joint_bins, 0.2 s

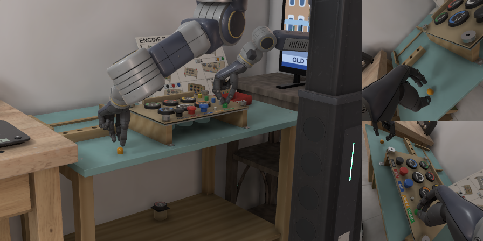R joints 62 65 -102 125 46 -61 28, 385 -98 101, 1 0 -100, 77 64 1, 0, tips 15 41 123, 23 54 124, 6 53 121, -10 40 64, -21 39 57. L joints 101 72 -116 118 48 -42 21, 377 316 44, 0 0 -100, -98 18 0, 30, tips 15 -24 125, 23 -70 126, 6 -69 125, -10 -40 66, -21 -39 59. Torso joints 573. Base. Camera -841 1024 500, 76 -58 -27, -61 -80 1

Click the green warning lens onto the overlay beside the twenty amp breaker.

125 131 135 131 134 123 129 0 128 125 129 128 130 128 128 130 129 128 128 127 128 128 127 129 128 128 128 128 128 128 81 128 128 128 128 128 128 128 128 128 128 128 128 128 128 128 128 128 128 128
